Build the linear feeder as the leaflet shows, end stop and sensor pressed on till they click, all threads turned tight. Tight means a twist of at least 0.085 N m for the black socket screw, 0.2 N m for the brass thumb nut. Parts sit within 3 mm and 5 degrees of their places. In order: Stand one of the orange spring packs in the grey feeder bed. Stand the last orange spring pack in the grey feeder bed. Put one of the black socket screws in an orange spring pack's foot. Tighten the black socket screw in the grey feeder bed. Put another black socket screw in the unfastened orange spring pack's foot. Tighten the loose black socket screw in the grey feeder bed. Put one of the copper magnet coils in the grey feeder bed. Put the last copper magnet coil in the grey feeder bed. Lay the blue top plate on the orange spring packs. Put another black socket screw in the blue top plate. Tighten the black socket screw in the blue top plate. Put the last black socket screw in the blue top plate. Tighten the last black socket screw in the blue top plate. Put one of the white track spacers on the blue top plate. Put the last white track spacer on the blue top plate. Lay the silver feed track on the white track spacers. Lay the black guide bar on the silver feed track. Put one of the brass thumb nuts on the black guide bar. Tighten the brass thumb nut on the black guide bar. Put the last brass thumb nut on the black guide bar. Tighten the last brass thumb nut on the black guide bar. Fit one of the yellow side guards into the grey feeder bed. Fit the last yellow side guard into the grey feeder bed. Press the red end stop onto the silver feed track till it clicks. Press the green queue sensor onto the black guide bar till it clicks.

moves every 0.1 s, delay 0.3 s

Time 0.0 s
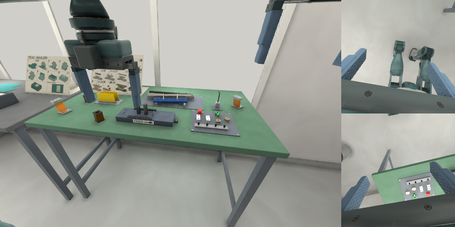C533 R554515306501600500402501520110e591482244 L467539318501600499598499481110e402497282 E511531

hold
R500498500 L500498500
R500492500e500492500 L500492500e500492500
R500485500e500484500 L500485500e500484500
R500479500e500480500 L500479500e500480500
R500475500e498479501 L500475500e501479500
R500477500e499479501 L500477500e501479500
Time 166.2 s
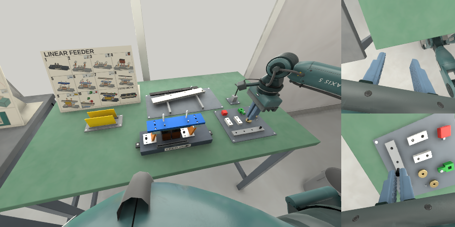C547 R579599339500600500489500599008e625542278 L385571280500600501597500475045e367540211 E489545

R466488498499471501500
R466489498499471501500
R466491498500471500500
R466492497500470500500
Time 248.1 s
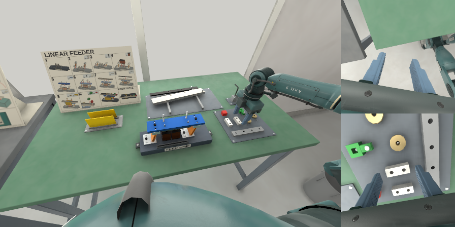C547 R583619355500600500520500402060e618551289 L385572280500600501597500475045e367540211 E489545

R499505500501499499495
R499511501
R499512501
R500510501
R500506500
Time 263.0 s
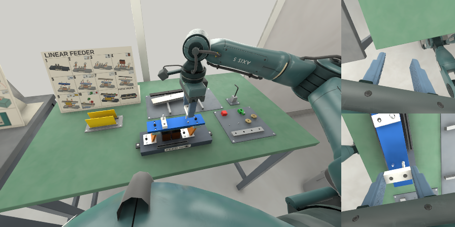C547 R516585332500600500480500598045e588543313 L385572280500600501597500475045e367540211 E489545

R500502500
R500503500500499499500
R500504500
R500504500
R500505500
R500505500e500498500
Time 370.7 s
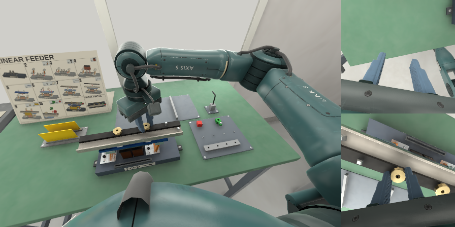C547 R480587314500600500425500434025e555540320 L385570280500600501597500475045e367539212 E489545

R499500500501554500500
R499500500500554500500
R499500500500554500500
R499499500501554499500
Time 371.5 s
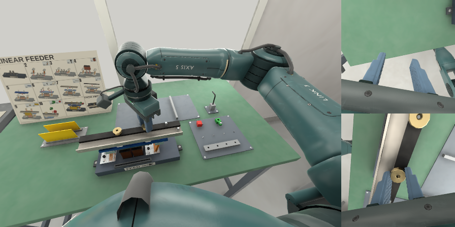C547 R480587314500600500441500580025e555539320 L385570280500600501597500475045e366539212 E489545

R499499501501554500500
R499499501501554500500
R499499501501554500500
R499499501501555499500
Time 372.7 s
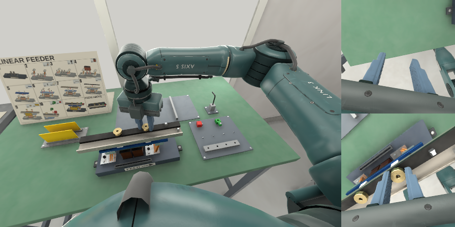C547 R480587314499600499596500472025e556536320 L385571280500600501597500475045e366540212 E489545

R499499501500531499500
R499499501500511500510
hold
hold
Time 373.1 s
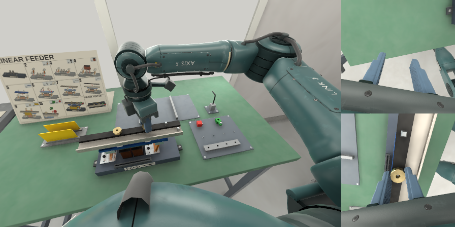C547 R480587314500600500547500412025e556533320 L385570280500600501597500475045e367539212 E489545

hold
R501500500500496500500
R500500500500478500500
R500500500500458500500
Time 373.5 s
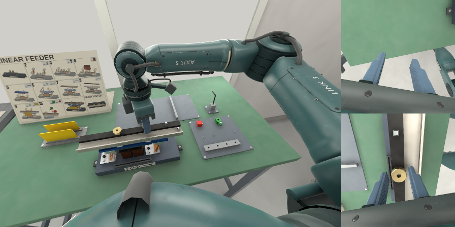C547 R480587314500600500538500408035e556533320 L385570280500600501597500475045e367539212 E489545

R500500500500450500500
R500500500500449500500
R500500500499449500500
R500500499499448500500
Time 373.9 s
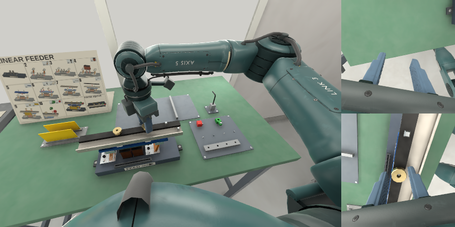C547 R480587314500600500566500425035e555534320 L385570280500600501597500475045e367539212 E489545

R500500499500448500500
R500500500500448501500
R500500500499449501500
R501500500500448500500
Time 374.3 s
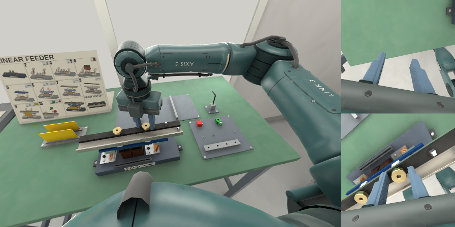C547 R480587314500600499600500494035e555535320 L385570280500600501597500475045e367539212 E489545

R500500500500448500500
R499500500500449500500
R500500500500449500500
R500500500499448500500
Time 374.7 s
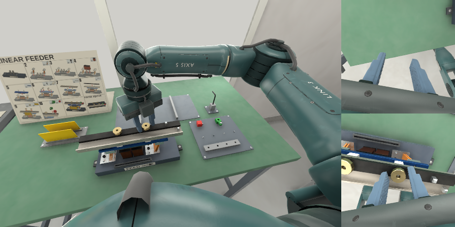C547 R480586314500600500575500567035e555537320 L385570280500600501597500475045e367539212 E489545

R500500500499448500500
R500500500500449501500
R500500500500449501500
R501500500499449500500
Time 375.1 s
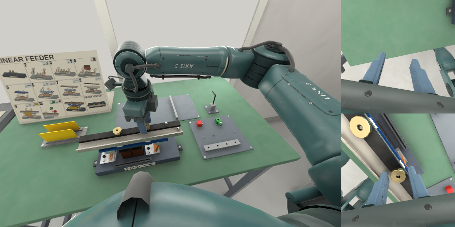C547 R480586314500600500505500600035e555538320 L385570280500600501597500475045e367539212 E489545

R500501500499448500500
R500501500500448500500
R500500500500448500500
R500499500500448500500
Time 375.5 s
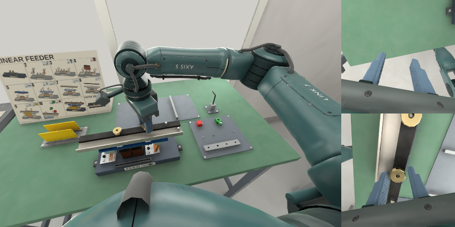C547 R480586314500600500433500575035e555539320 L385570280500600501597500475045e367539212 E489545

R500500500499449500500e501498500
R500500500499451500500
R500500501500462501500
R500501500500477500500 L500500500
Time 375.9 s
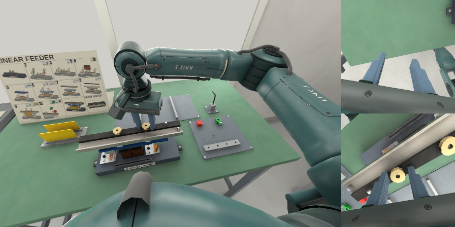C547 R480587314500600500400500505035e555540320 L385570280500600501597500475045e367539212 E489545

R500501500500489500500
hold
hold
R500500500500500500479
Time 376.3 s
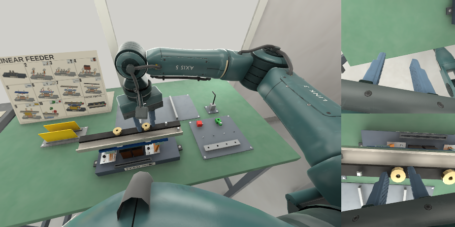C547 R480587314500600500413500450035e555540320 L385570280500600501597500475045e367539212 E489545

hold
hold
hold
hold
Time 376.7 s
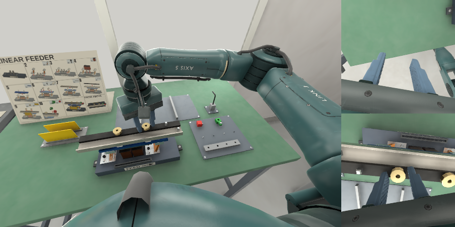C547 R480587314500600500415500448031e555540320 L385570280500600501597500475045e367539212 E489545

hold
R500500500500523500500
R500500500500545500500
R500499500500552500500
R500499500501553499500
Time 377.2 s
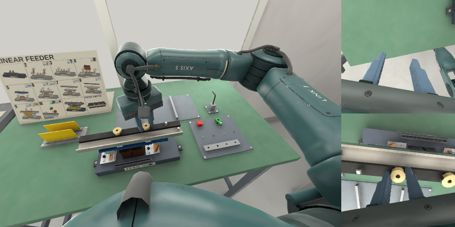C547 R480587314500600500413500451026e555540320 L385570280500600501597500475045e367539212 E489545

R499499500501553499500
R499499500500554499500
R499499500500554500500
R499499500500553500500
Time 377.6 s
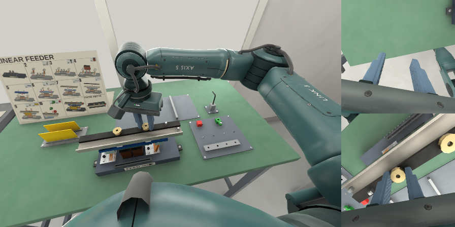C547 R480587314500600500404500528026e555539320 L385570280500600501597500475045e366539212 E489545

R499499500500553499500
R499499500501553499500
R499499500501554500500
R499499501501554500500
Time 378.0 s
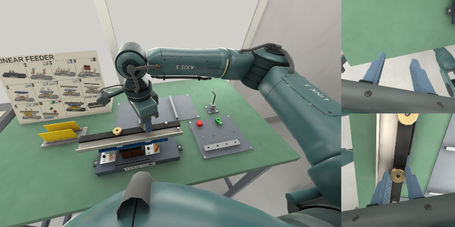C547 R480587314500600500455500589026e555539320 L385570280500600501597500475045e366539212 E489545

R499499501501553500500
R499499501501553500500
R499499501501554500500
R499499501501554499500
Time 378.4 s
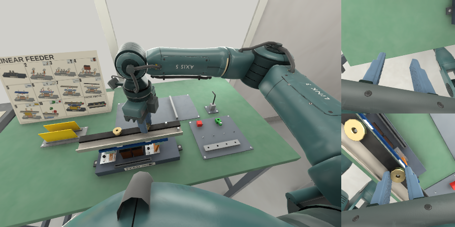C547 R480587314500600499534501594026e555538320 L385570280500600501597500475045e366539212 E489545

R499499501501553499500
R499499501501553499500
R499499501501553499500
R499499500501552500500
